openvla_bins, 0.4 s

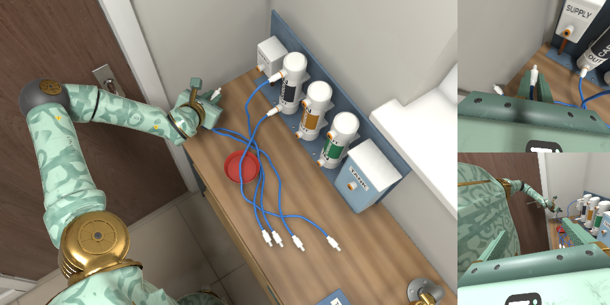R 144 350 644, -60 -69 40, 79 -59 17, 110. L -41 -153 1133, 38 -45 81, 85 51 -12, 14. Base. Camera 1103, -6 -39 -92

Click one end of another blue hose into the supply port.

128 128 128 128 128 128 255 135 116 114 139 142 182 0 128 128 128
